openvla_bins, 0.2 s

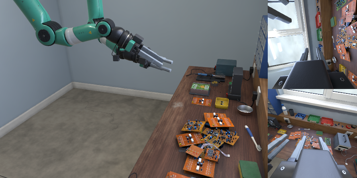R 100 -105 886, 85 52 6, -20 43 -88, 45. L 155 -102 1020, 85 34 -41, -10 86 50, 28. Base. Camera 700, -5 -90 -43

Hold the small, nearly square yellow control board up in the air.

129 140 134 128 128 128 143 129 141 134 128 128 128 89 128 128 128
